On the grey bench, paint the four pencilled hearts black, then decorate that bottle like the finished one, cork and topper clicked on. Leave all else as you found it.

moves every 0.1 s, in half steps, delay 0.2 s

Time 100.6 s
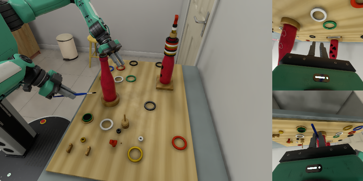C543 R435615366562577516477499597008e420540272 L485605413556561444571500571016e408543519

R516498506500496494500
R509498503
hold
R498498499
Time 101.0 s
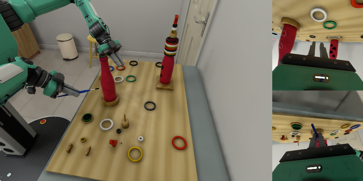C543 R439614368566572519472500596008e421541273 L485605413556561444571500571016e408543519

hold
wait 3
R505516511
R515532521
R516530518
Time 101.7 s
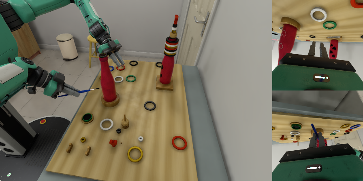C543 R439615368567572519472500596008e422542274 L485605413556561444571500571016e408543519

R511518509
R506506500
R504500493
R501494489
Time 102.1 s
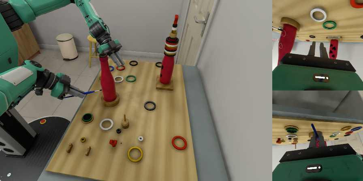C543 R442620372566572519472500596008e424546277 L485606413556561444571500571016e408543519

R498490488
R498488486500502500500
R497488484
R498488486
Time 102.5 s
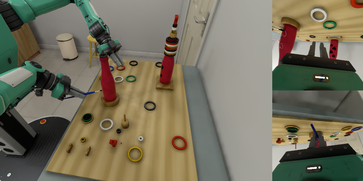C543 R442619370566572520471500596008e422544274 L485605413556561444571500571016e408543519

R498490488
R498490492
R498488494
R498486501
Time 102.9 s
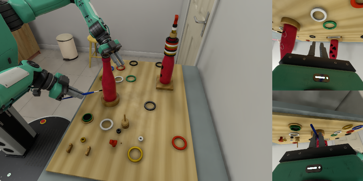C543 R442617367566572519472500596008e421543272 L485605413556561444571500571016e408543519

R499486504
R500490508
R501494510
R501500510
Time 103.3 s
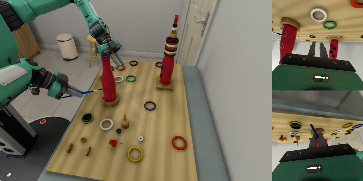C543 R442615368566572519472500596008e421542272 L485605413556561444571500571016e408543519

R501504510
R502508508
R500510506
R495512506
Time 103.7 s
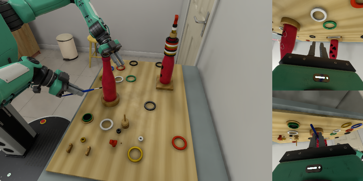C543 R443615370566572519472500596008e422542275 L485605413556561444571500571016e408543519

R492514507
R495516504
R498516499
R503508495
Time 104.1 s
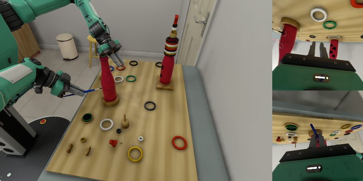C543 R442618372566572519472500596008e424545277 L485605413556561444571500571016e408543519

R504500493
R506494498
R505490503
R506488507
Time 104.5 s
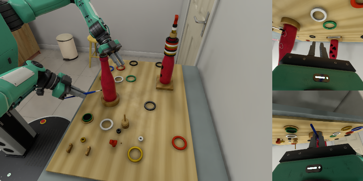C543 R443620371566572520472500596008e423545276 L485605413556561444571500571016e408543519

R507486508
R508486506
R505488503
R502490501
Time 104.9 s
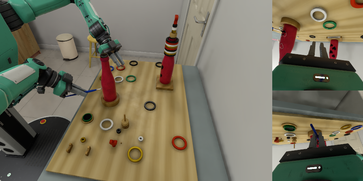C543 R444618373566573519472500596008e424544278 L485605413556561444571500571016e408543519

R500490500
R496488495
R491488492
R491490490
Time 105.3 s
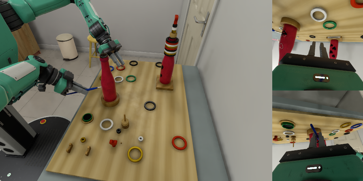C543 R445616374566572519472500596008e423542278 L485605413556561444571500571016e408543519

R491494490
R491500490
R493506490
R496512493
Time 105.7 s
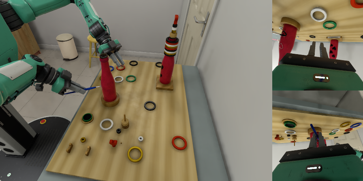C543 R444614372566572519472500596008e423542276 L485605413556561444571500571016e408543519

R496514495e502504499
R496506493
R494496487
R495490483
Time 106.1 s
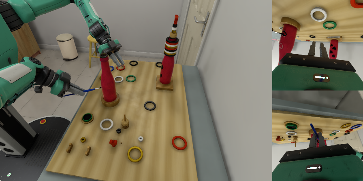C543 R443617371566572520472500596008e422542276 L485605413556561444571500571016e408543519

R497488482
R498498488
R499510496
R500514506
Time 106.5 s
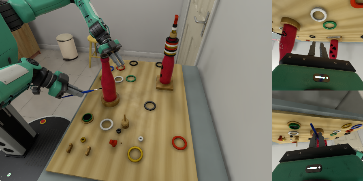C543 R442615368566572519472500596008e421541273 L485605413556561444571500571016e408543519

R502512512
R504510513
R504510513
R503500511
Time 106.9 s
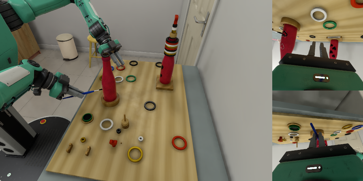C543 R442618369566572519472500596008e422543274 L485605413556561444571500571016e408543519

R505490509
R507484508
R506484507
R502486501
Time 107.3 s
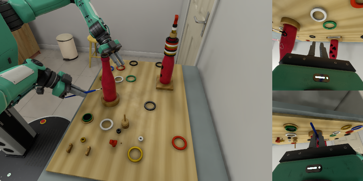C543 R444618372566572519472500596008e423543277 L485605413556561444571500571016e408543519

R497488497
R493492492
R490498488
R494504495
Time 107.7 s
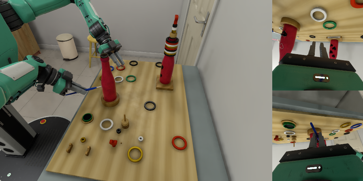C543 R444615373566572519472500596008e423542277 L485605413556561444571500571016e408543519

R501506502
R500506500
R496506493
R493508490
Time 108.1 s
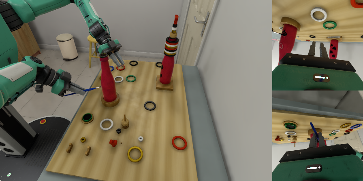C543 R444616372566572519472500596008e423543277 L485605413556561444571500571016e408543519

R495510489
R495504491
R497494490
R496488487
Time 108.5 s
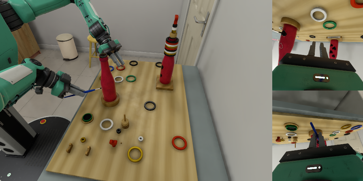C543 R443618371566572520471500596008e423544276 L485605413556561444571500571016e408543519

R496488487
R497492490
hold
hold
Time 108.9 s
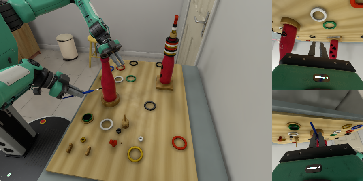C543 R442617369566572520472500596008e421543274 L485605413556561444571500571016e408543519

hold
R491500497499504502500
R482500495498506509500
R478500488499512517500
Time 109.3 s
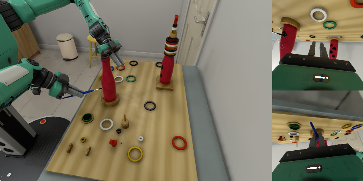C543 R442616369566573519472500596008e421542274 L485605413556561444571500571016e408543519

R479500477499516523500
R481498466500518529500
R482496461499520532500
R484496459498522534500e481480472
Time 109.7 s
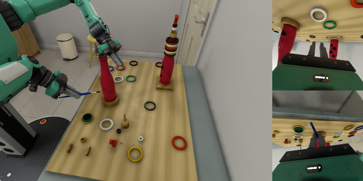C543 R438617365557581513481498598008e420540271 L485605413556561444571500571016e408543519

R484494461498522534500e481478479
R485492463498522534500e482486474
R483490463497522532500
R483492465499520532500
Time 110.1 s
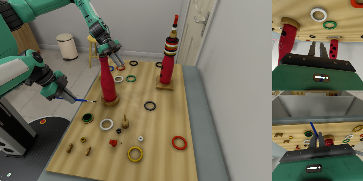C543 R435616357537593504498496600008e416537266 L485606413556561444571500571016e408543519

R482496468498518530500
R487504477498514521500
R492514488500510513500
R494520495500504506500
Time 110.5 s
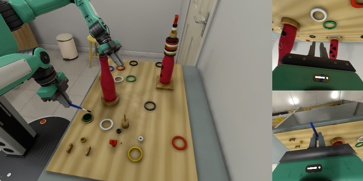C543 R432615351517598499512499599008e413536262 L485605413556561444571500571016e408543519

R498518499
R498510501
R498500499
R498484499499500498500
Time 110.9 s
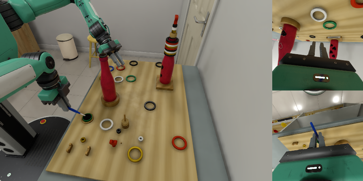C543 R431619349511599498516500599008e414539262 L485605413556561444571500571016e408543519

R499470502499502496500
R498460513497508490500
R498458528493512483500e518462540
R498466549491516476500e534458573
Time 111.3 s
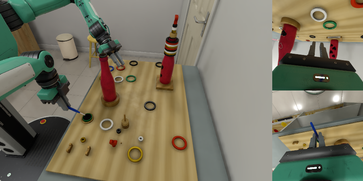C543 R431615350513599498517500599008e414536263 L485605413556561444571500571016e408543519

R499474567489520472500e545460603
R502484577489522472500e547468624
R507492579489522472500
R509502579489520470500
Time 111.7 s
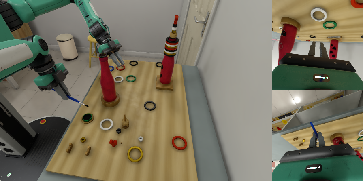C543 R431609359527596490528503596008e420529277 L485605413556561444571500571016e408543519

R512506576489520470500
R515508573489520472500
R519510570489520472500
R520510553493516475500
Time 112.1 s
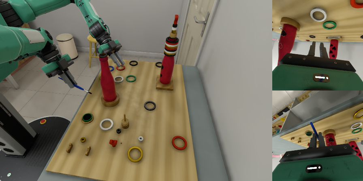C543 R435609378546585474545503589008e428526313 L485605413556561444571500571016e408543519

R521508535494512481500
R520504513497508490500
R518502497
R510500493499500498500
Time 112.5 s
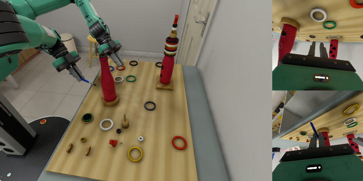C543 R439611389555575464555500583008e429528329 L485605413556561444571500571016e408543519

R503498495
hold
hold
hold
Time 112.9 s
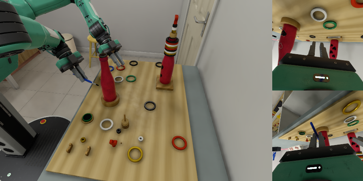C543 R442611388555575463556500583008e429528328 L485605413556561444571500571016e408543519

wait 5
R497498497
hold
hold
R498498499
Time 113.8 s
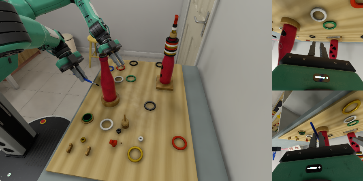C543 R441611388555575463556500583008e429527328 L485605413556561444571500571016e408543519

R499500496
R506504486
R513506475
R516506476
R512504486
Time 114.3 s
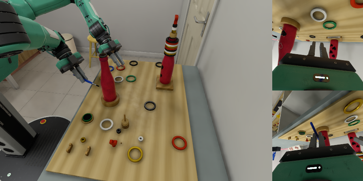C543 R443612386555575463556500583008e429528327 L485605413556561444571500571016e408543519

R510500497
R507498502
R504492499
R504488493
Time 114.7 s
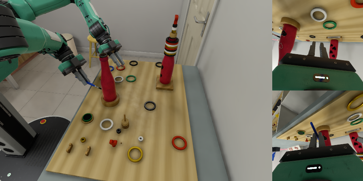C543 R446613384555575463556500583008e429528324 L485605413556561444571500571016e408543519

R503486489
R503486489
R503486491
R504486493
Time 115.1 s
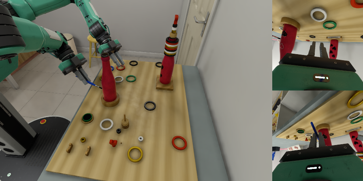C543 R447611382555575463556500583008e429526322 L485605413556561444571500571016e408543519

R501488496
R498488499
R495488504
R493488506
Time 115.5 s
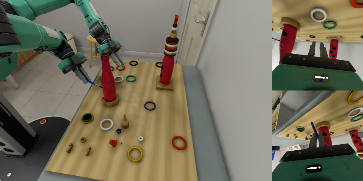C543 R447608382555575463556500583008e428525320 L485605413556561444571500571016e408543519

R493492506
R493496506
R494502508
R494504508
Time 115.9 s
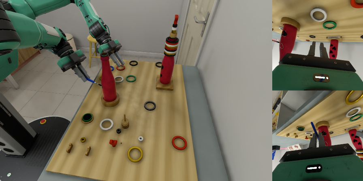C543 R446607383555575463556500583008e428524321 L485605413556561444571500571016e408543519

R494508508
R495512506
R493514498
R491514492
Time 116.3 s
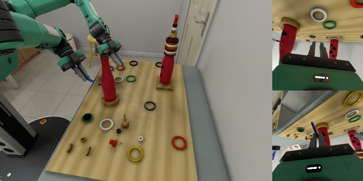C543 R445609385555575463556500583008e428526324 L485605413556561444571500571016e408543519

R493514492
R498516492
R503510497
R507502502
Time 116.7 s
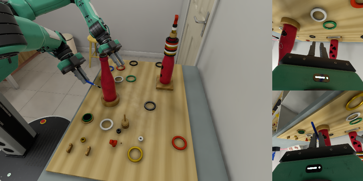C543 R445612384555575463556500583008e429527324 L485605413556561444571500571016e408543519

R504494505
R498492507
R497490511
R496490514
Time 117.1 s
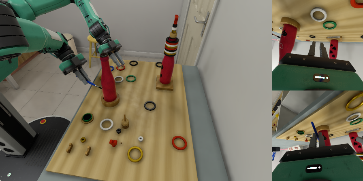C543 R446612385555575463556500583008e429528325 L485605413556561444571500571016e408543519

R498490513
R499490511
R500490506
R499488502
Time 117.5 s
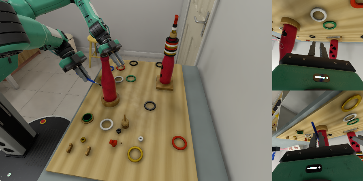C543 R445611388555575463556500583008e429527327 L485605413556561444571500571016e408543519

R499488496
R498488492
R497490490
R497492489
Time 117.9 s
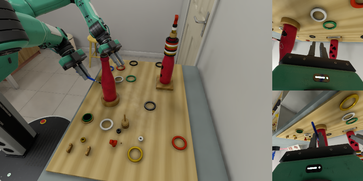C543 R446609388555575463556500583008e428526326 L485605413556561444571500571016e408543519

R498496486
R500502487
R501508489
R500512492
